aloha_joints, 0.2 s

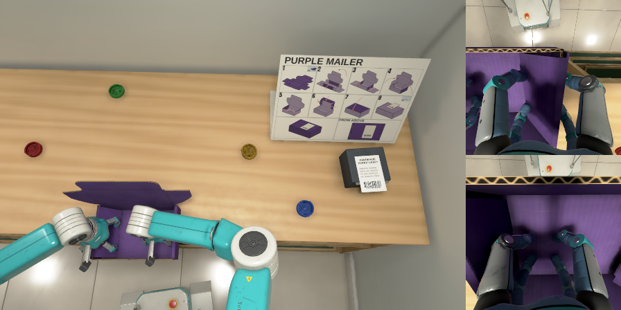R joints 57 33 -79 90 64 -74 33, 416 -132 835, 0 1 -100, 80 60 0, 39, tips 0 -26 123, 26 0 123, 0 26 123, -24 0 123. L joints 52 12 -61 77 50 -92 13, 427 27 864, 0 1 -100, -60 80 1, 67, tips 0 40 123, 41 0 124, 0 -41 124, -40 0 123. Torso joints 551. Base. Camera 275 -328 1845, 33 -5 -94, -14 -99 1
[0.915, 0.201, -1.061, 1.342, 0.876, -1.600, 0.226, 0.53, 0.000, 0.040, 0.123, 0.041, 0.000, 0.124, 0.000, -0.041, 0.124, -0.040, 0.000, 0.123, 0.998, 0.574, -1.382, 1.565, 1.124, -1.291, 0.582, 0.31, 0.000, -0.026, 0.123, 0.026, 0.000, 0.123, 0.000, 0.026, 0.123, -0.024, 0.000, 0.123, 0.551, 0.000, 0.000, 0.000]

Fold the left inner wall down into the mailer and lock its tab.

[0.940, 0.161, -1.097, 1.275, 0.851, -1.630, 0.237, 0.38, 0.000, 0.032, 0.122, 0.025, 0.000, 0.121, 0.000, -0.027, 0.121, -0.028, 0.000, 0.122, 0.991, 0.568, -1.392, 1.550, 1.117, -1.286, 0.579, 0.32, 0.000, -0.026, 0.123, 0.024, 0.000, 0.124, 0.000, 0.028, 0.123, -0.026, 0.000, 0.123, 0.551, 0.000, 0.000, 0.000]
